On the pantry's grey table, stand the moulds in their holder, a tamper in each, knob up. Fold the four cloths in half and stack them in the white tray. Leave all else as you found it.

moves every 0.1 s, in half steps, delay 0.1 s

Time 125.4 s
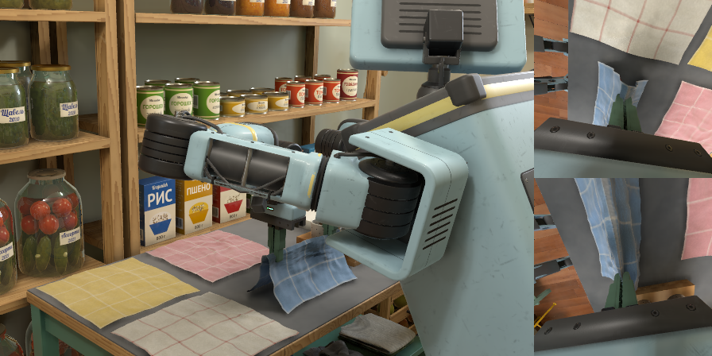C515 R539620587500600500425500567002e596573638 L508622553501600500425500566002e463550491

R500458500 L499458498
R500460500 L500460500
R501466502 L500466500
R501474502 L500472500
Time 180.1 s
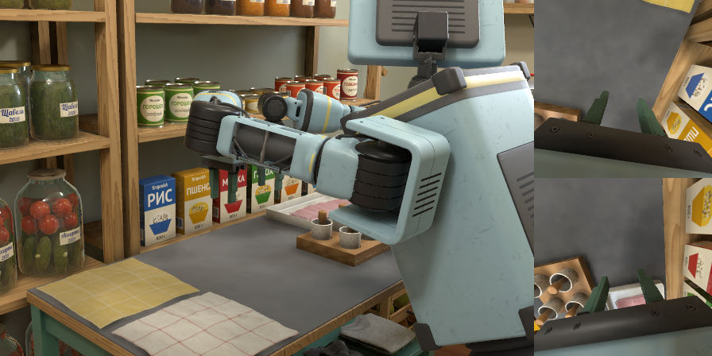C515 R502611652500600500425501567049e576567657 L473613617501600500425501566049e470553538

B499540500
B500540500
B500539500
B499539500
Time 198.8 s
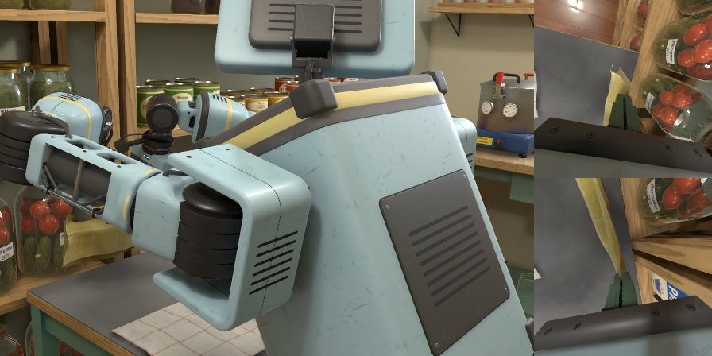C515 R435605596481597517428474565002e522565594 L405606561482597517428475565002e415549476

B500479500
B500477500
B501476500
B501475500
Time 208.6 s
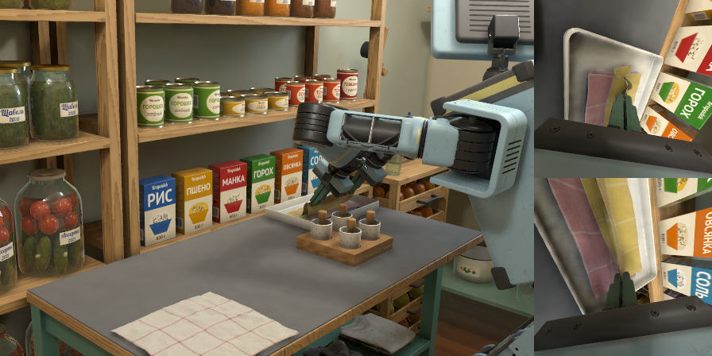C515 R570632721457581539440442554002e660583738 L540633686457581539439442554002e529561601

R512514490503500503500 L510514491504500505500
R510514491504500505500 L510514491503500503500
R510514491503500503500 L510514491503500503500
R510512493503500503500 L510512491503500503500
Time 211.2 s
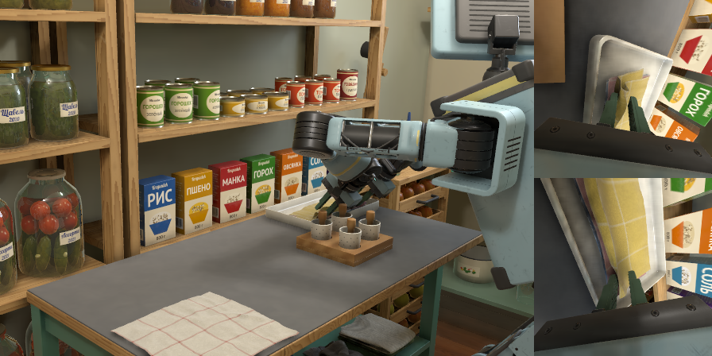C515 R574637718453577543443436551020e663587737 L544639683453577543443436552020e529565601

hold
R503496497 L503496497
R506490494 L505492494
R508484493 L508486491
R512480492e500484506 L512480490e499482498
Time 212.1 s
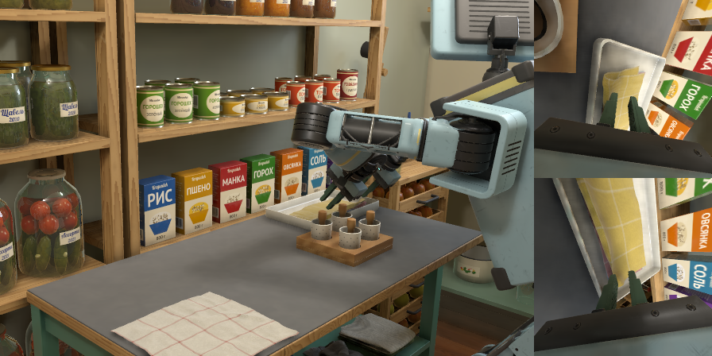C515 R577627715456581540440441554020e663581739 L547629680456581540440441554020e528558599

R494450506486500481500 L495450506485500484500
R492456507484500482505 L492456507481500481506
R487470512483500480500 L486468510481500479500
R484482515481500479507 L484480515481500479506
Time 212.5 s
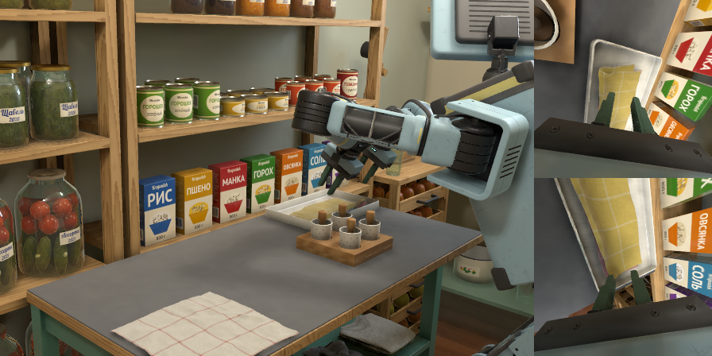C515 R575617716468590529433457560028e659574739 L545619681468590529433457561029e528551598

R480486517480500477500 L482488516481500479500
R481486519481500479506 L482488516481500479506e508494520
R482488516481500479500e468482485 L484486515481500479500e511494528
R484486517483500478505 L484484515481500479505
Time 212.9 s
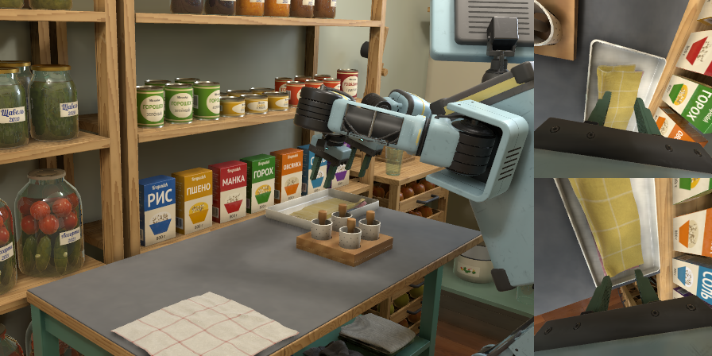C515 R571615720484598514427479565041e652571736 L541616685484598514428478565041e530551603

R484484515484500482500 L486484515483500480500
R486496510486502483503 L488494510485500484503
R488490510490502488500 L488490510488500489500
R492492509491500490500 L492492507491500490500
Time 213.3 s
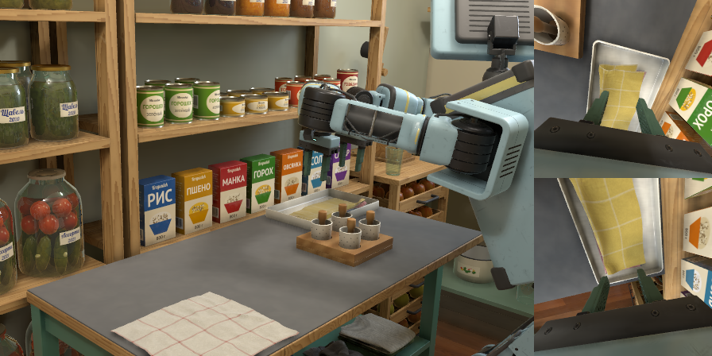C515 R568612723497600503426495567049e645568732 L538613688497600503426496567049e533551609

R495494506494500494500 L495494506494500494500
R497496503497500497500 L497498503497500497500
L498500501
hold
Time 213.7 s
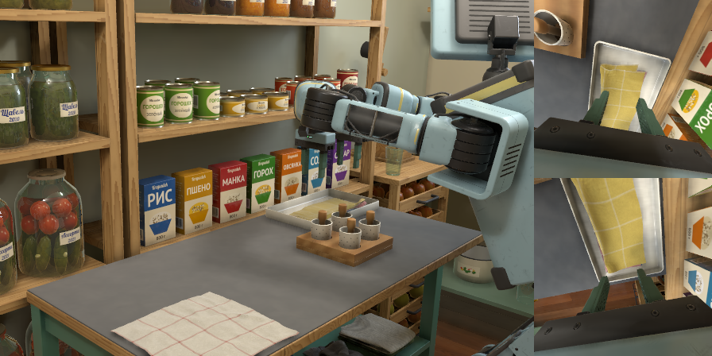C515 R567611723500600500426500567049e643568730 L537613688500600500426500567049e534552611

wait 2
B500501500
B500504500
B499506500
R498500499 B499507500
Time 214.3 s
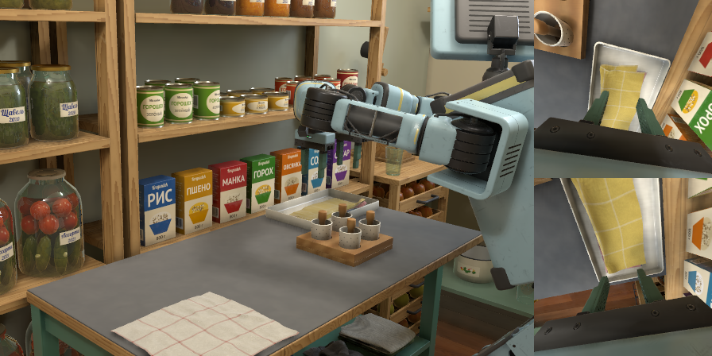C515 R567611722500600500426500567049e642568729 L536613687500600500426500567049e533552610

B499509500
B499511500
B499513500
B498515501
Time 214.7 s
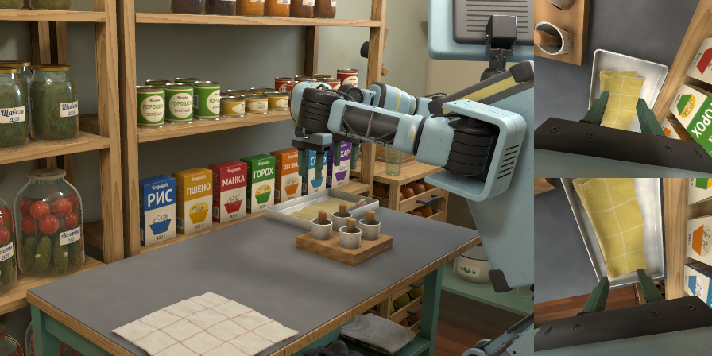C515 R564611719500600500426500567049e639568726 L534613684500600500426500567049e531552606

L500500500 B498517501
B498518500
B498519500
B498521500
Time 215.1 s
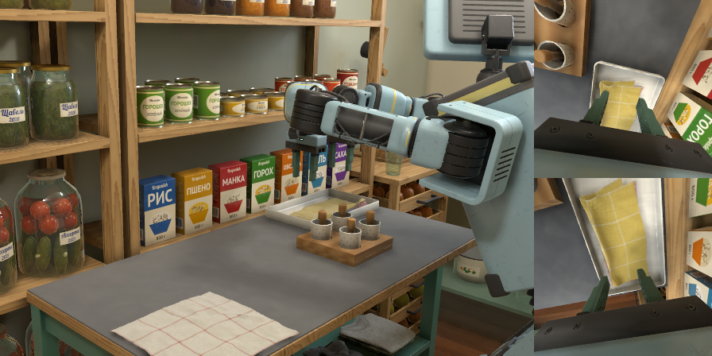C515 R559611712500600500426500567049e634568719 L529613677500600500426500567049e526552600

B498523501
B497524501
B497525501
B497527500
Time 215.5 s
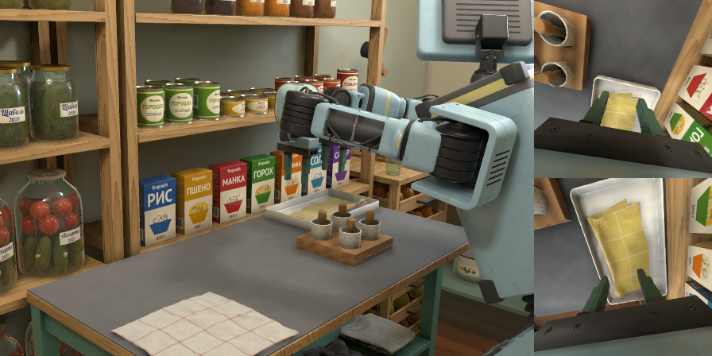C515 R553611704500600500426500567049e630568713 L523613669500600500426500567049e521552593

B497529500
B497530500
B497531501
B496532501
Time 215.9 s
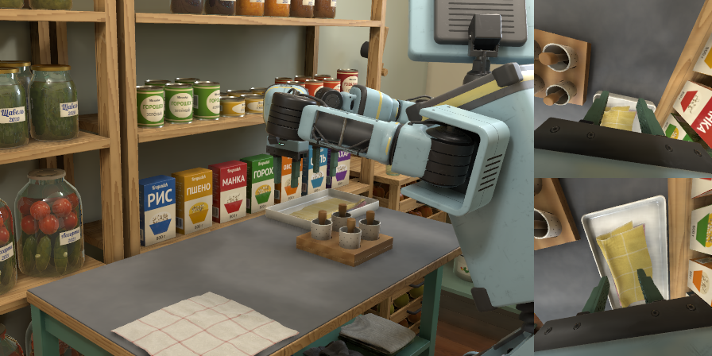C515 R544611692500600500425500567049e620568700 L514613657500600500426500567049e511552580

B496533501
B496534500
B497535500
B497536501
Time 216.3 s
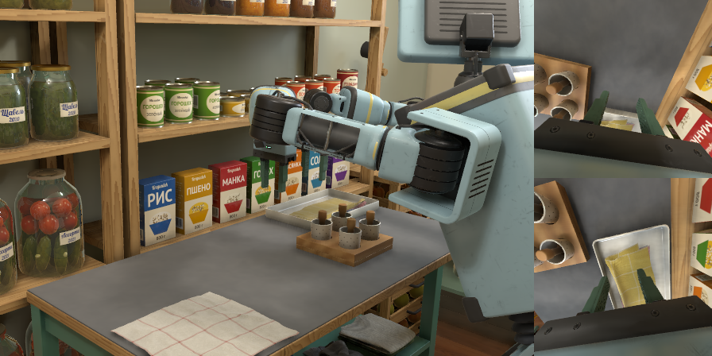C515 R535611680500600500425500567049e610568687 L505613645500600500425500567049e502552568

B496537501
B495538501
B496538501
B496538501
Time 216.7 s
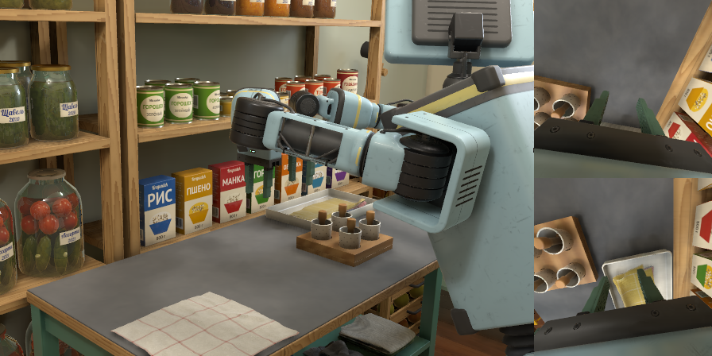C515 R525611666500600500425500566049e600568674 L495613631500600500425500566049e493552554

B496539500
B496540500
B496540501
B495540501
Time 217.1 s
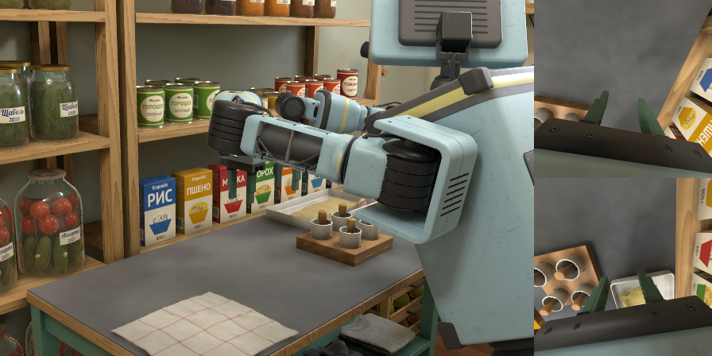C515 R514611652500600500425500566049e589568660 L484613616500600500425500566049e482552539

B495540501
B496540501
B496540501
B496540500
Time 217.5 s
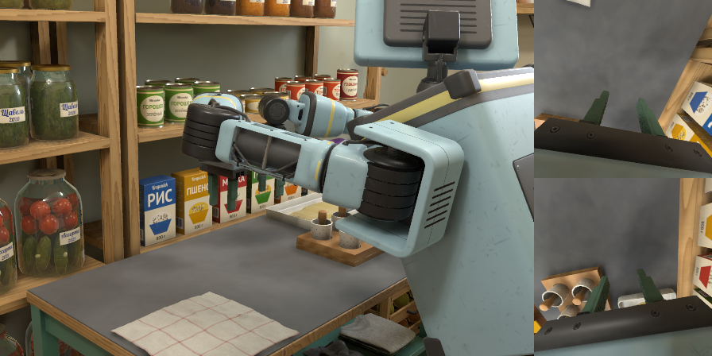C515 R503611637500600500425500566049e578568645 L473613601500600500425500566049e471552524

B496539500
B496539501
B495539501
B496538501
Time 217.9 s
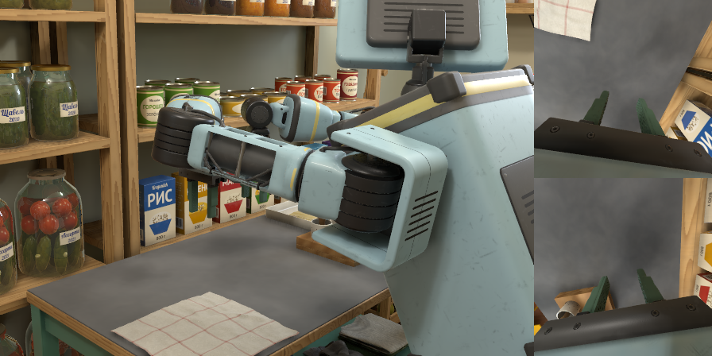C515 R492611623500600500425500566049e568568631 L463613587500600500425500566049e461552510

B496538501
B496537501
B496537500
B496535500
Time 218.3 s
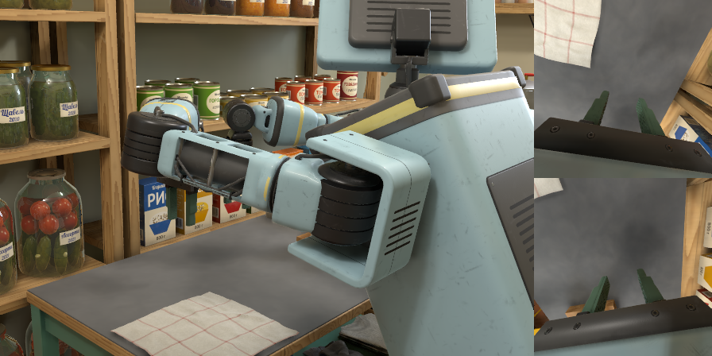C515 R482611609500600500425500566049e558568617 L453613573500600500425500566049e451552496

B496534501
B496534501
B497533501
B497531501
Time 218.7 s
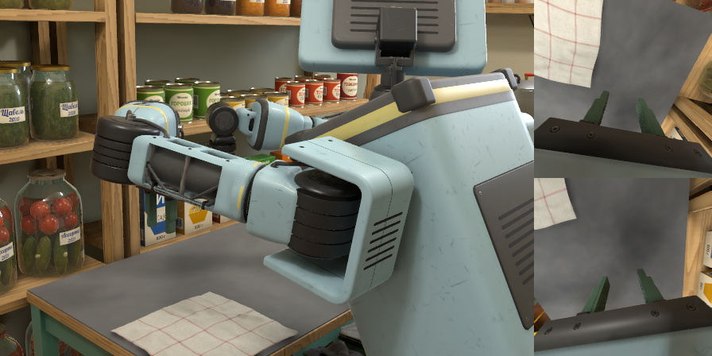C515 R473611596500600500424500566049e549568605 L444613560500600500424500566049e443552483

B497530500
B497529500
B497528501
B497527501
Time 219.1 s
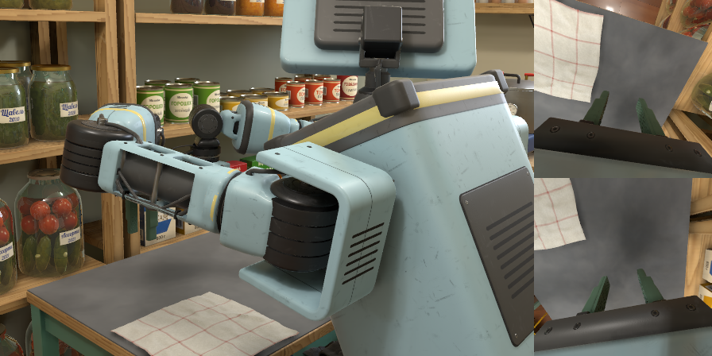C515 R465611585500600500424500565049e541568594 L436613550500600500424500565049e435552472

B497525500
B497523500
B498522500
B498520501
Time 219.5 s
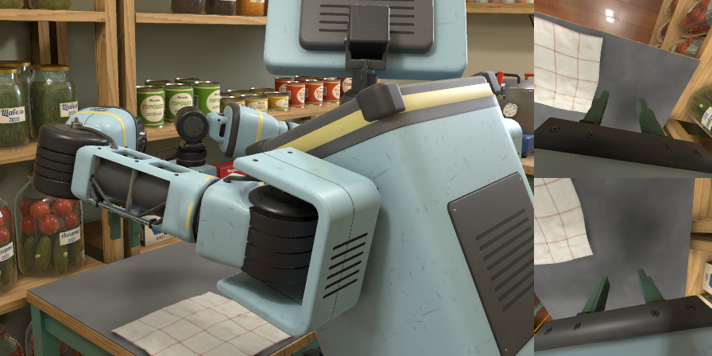C515 R459611577500600500424500565049e535568585 L430613541500600500424500565049e429552464

B498519501
B498517500
B498516500
B499514500
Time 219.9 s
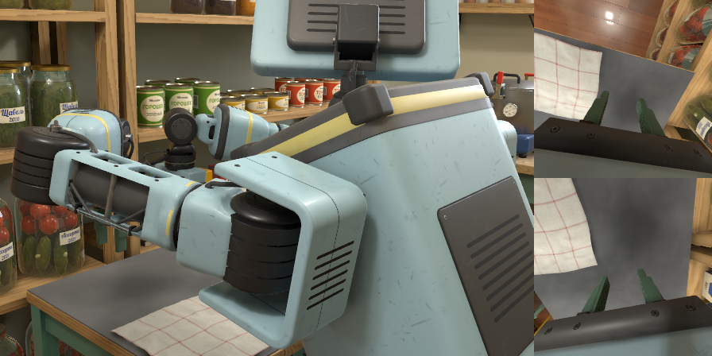C515 R455611570500600500424500565049e530568579 L425613534500600500424500565049e424552457

B499511500
B499509500
B499508500
B499507500
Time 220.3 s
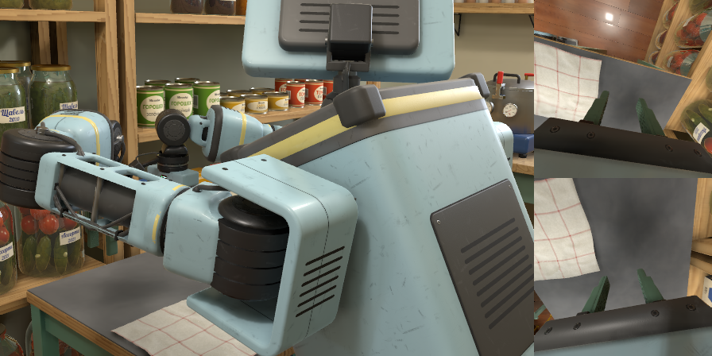C515 R452611567500600500424500565049e527568575 L423613531500600500424500565049e422552454

B499505500
hold
hold
hold
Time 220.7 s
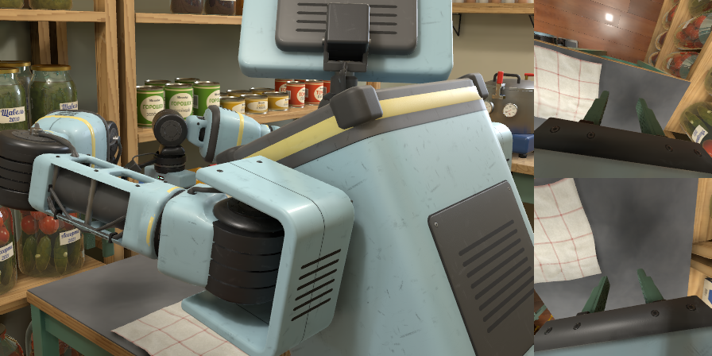C515 R451611565500600500424500565049e527568574 L422613530500600500424500565049e421552452

hold
hold
R505500494 L505500494
R512500490 L512500490
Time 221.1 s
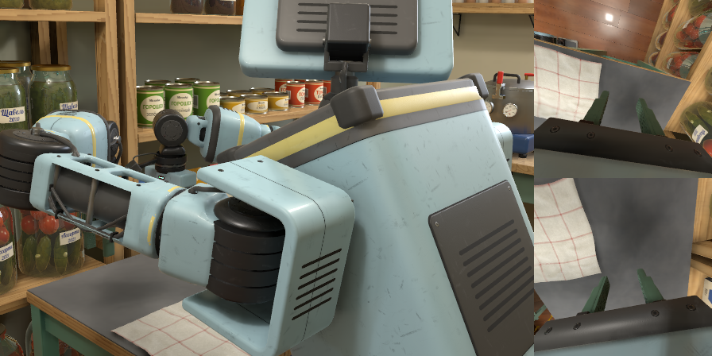C515 R452611565500600500424500565049e527568574 L423613529500600500424500565049e421552452

R524500482 L522500483
R534500473 L532500474
R545500463 L543500464
R555498454500502500500 L551500455500502500500
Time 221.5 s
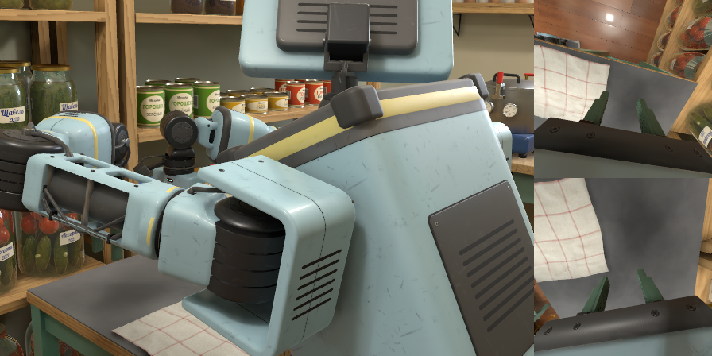C515 R459611559500600500424500565049e532570578 L429613524500600500424500565049e419551447

R561500448 L559500448
R565500445e535508519 L565500445
R568500441e532502517 L566502444
R568500441498502499500e527500515 L566502444
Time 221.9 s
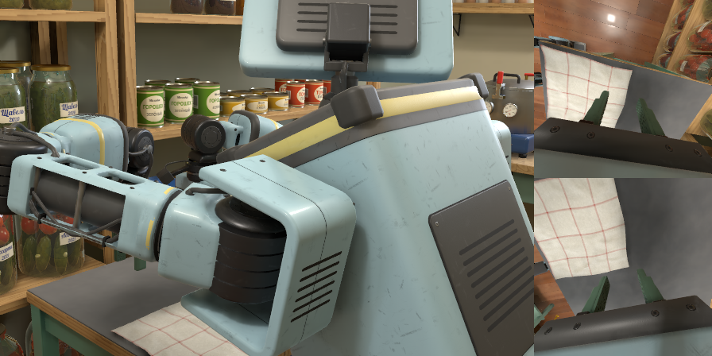C515 R473611547499600501425499566049e540571582 L443613512500600500425499566049e416549440

R565500446e525486513 L561500448499502498500
R558500451e520480511 L554500452
R548500460e512488505 L546500461
R538500467 L536502468
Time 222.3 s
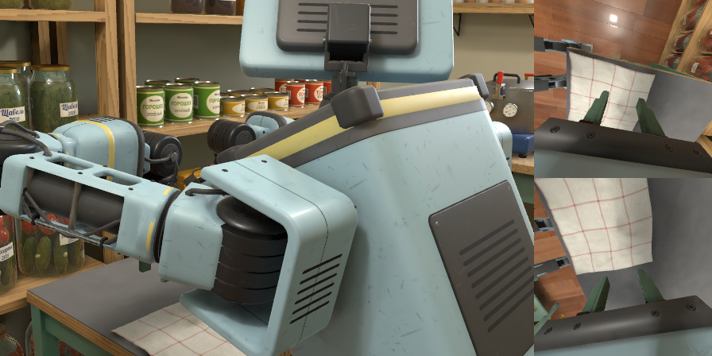C515 R486611536499600500425499567049e544569584 L456613501500600501425500567049e415548436

R525500480 L523500480
R515500487 L515500489
R506500494 L507500496
hold
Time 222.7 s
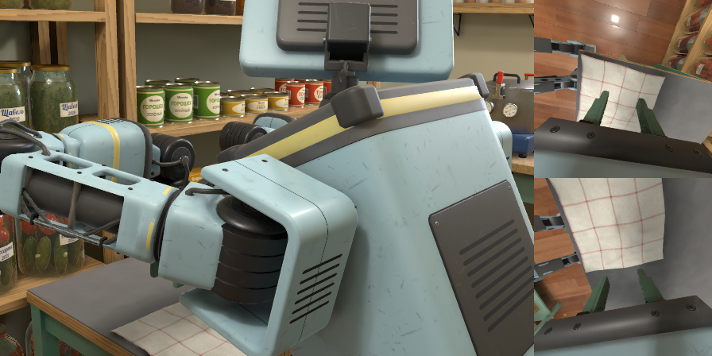C515 R490611533500600500425500567049e545569585 L460613498500600500425500567049e415548435

hold
R500504500 L500506500
R500512500 L500512500
R501524498 L500524500e501508504
R501534498 L498534501e500510506
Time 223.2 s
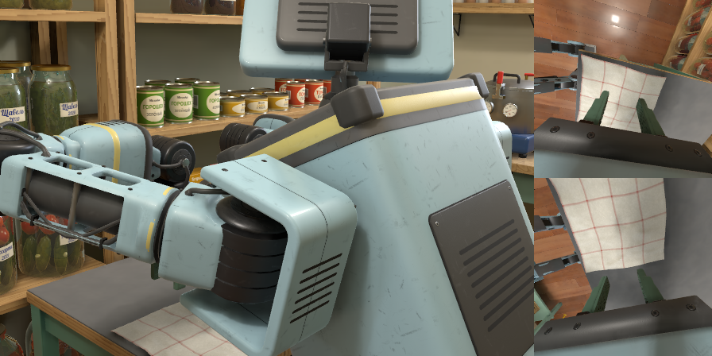C515 R490613533500600500425500567049e545571585 L460614498500600500425500567049e415549436

R501548498 L498546501
R503558497e508526498 L498556501
R503566497 L498566501
R503570497 L499572502
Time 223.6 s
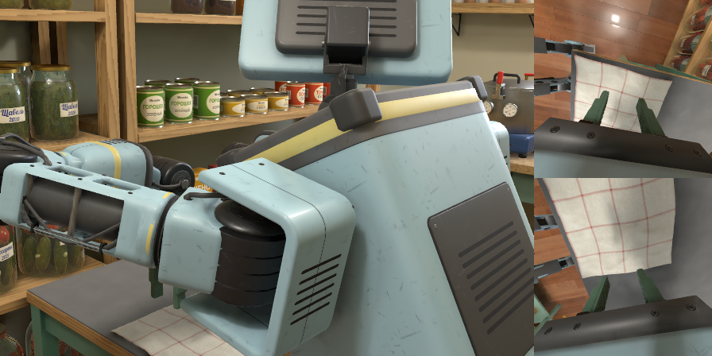C515 R490624532500600500425500567049e547577584 L459625498500600500425500567049e414554437

R505570496 L498570501
R503558497 L498558501
R501546498 L498548501
R501536498 L498536501
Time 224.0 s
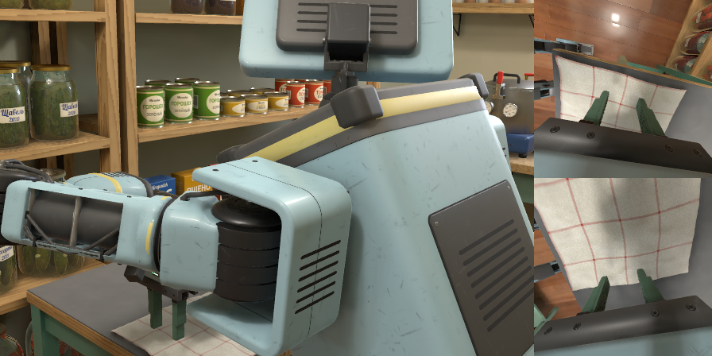C515 R491639532500600500425500567049e548585583 L459640498501600500425500567049e414563439

R501526498 L500524500
R499518498 L500516500
R500512500 L500512500
R500508500 L500510500
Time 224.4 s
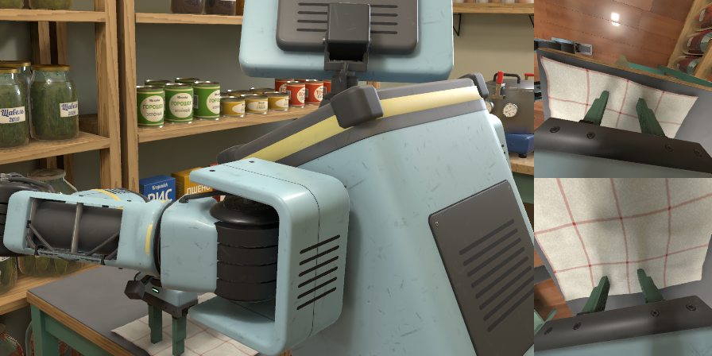C515 R491644531500600500425500567049e548587583 L459645498501600500425500567049e415565439

R500504500
L500504500
hold
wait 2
R500504500500500500494 L500504500500500500494
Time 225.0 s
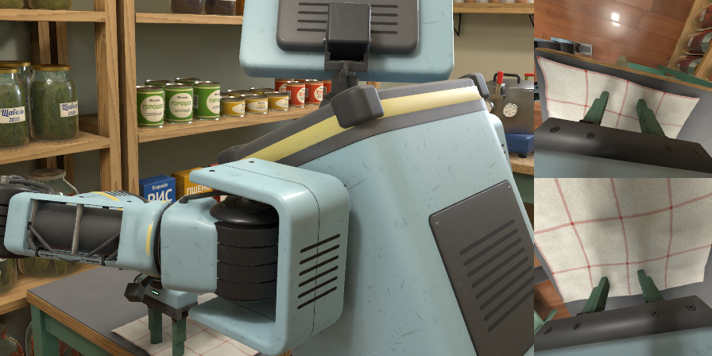C515 R491644531500600500425500567049e548587582 L459646498501600500425501567049e415566439

hold
hold
hold
R500502500500500500495 L498504501500500500495
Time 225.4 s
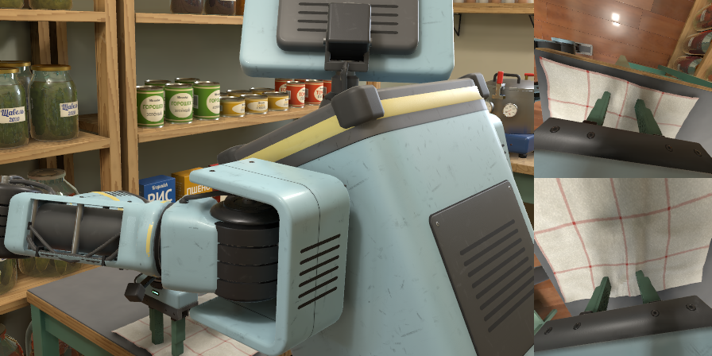C515 R491644531500600500425500567043e548587582 L459646498501600500426501567043e415566440

hold
R499504502
R499504502500500500495 L498504501501500502495
hold
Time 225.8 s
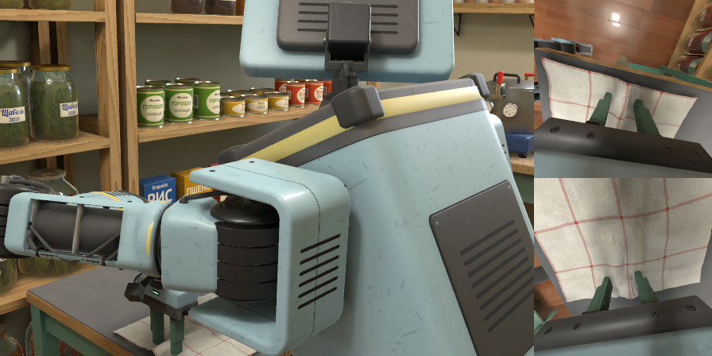C515 R491644531500600500425500567034e548587582 L459646498500600500426501567034e415566440

R500502500
R500502500500502500494 L498504501500500500494
hold
R501504502500500500500
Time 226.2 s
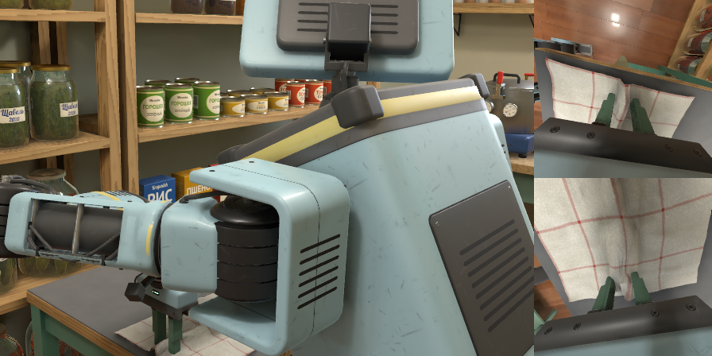C515 R491644531500600500426500567028e548587582 L459646498501600500426501567028e415566440

R501504502500500500495 L498504501500500500495
hold
hold
R498502501500500500495 L500504500500500500495
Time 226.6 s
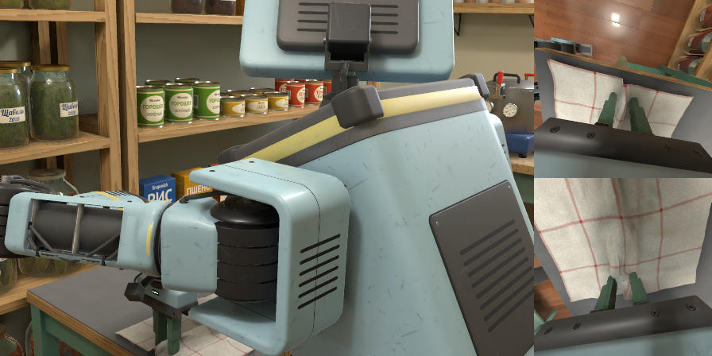C515 R491644531500600500426500567023e548587582 L459646498501600499426501567023e415566440

hold
hold
R501504502500500500495 L500504500500500500495
hold
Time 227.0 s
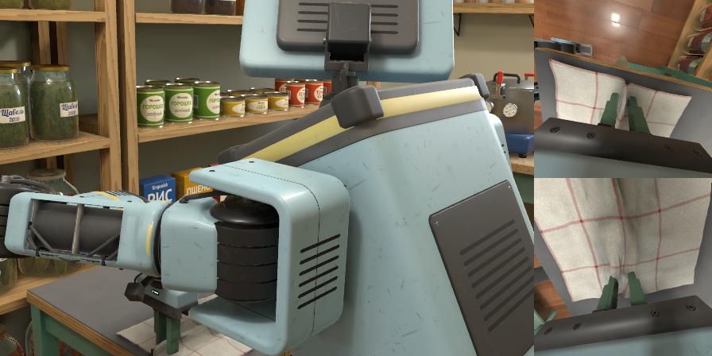C515 R491644531500600500426500567014e548587582 L459646498501600500426501567014e415566440

hold
R501502502500500500495 L499504498500500500495
hold
R500504500
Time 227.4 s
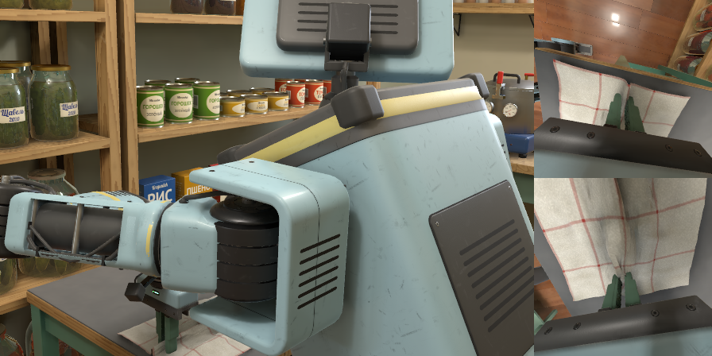C515 R491644531500600500426500567008e548587583 L459646498501600500426501567008e415566440

R500504500500500500495 L498504501500500500495
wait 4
R502504501499500498490
hold
hold
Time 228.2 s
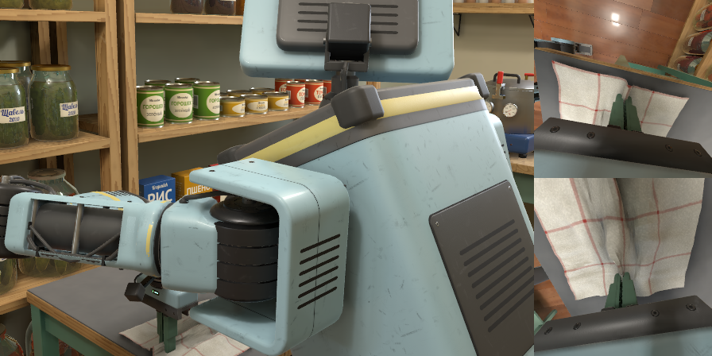C515 R491644531500600500425500567002e548587582 L459646498501600500426501567002e415566440

R501500502 L499500498
R501494502 L499494498
R501484502 L499484498
R501474502 L499474498
R501466502e495476506 L501464498
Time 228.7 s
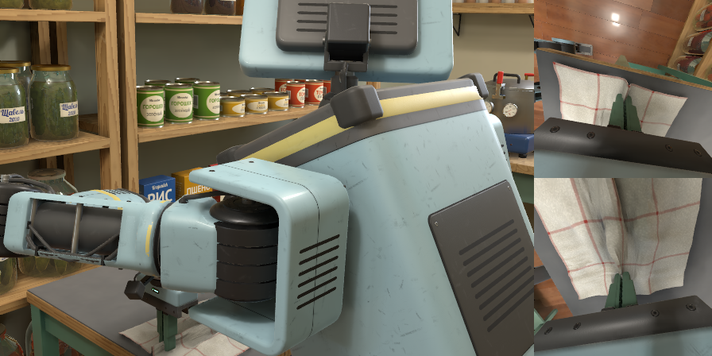C515 R491642532500600500425500567002e548586583 L459643498501600500426501567002e414564439

R499460502 L501460498
R499454502 L501456498e501468498
R499454502 L502454499
R499454502 L501454498
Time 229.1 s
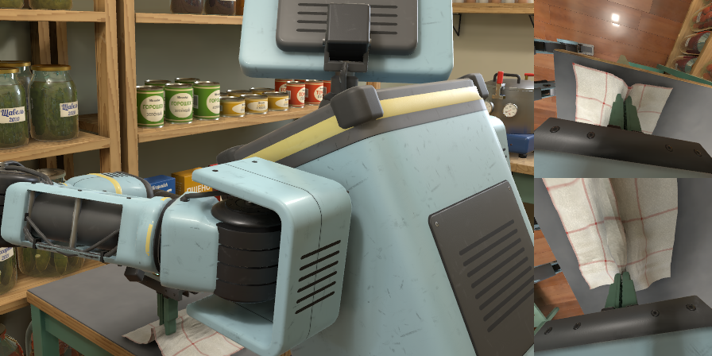C515 R491632532500600500425500567002e547580584 L459634498501600500426500567002e414558438

R501454502 L501456496
R499452502 L501452498
R499454502 L501454498
R499454502 L500452500
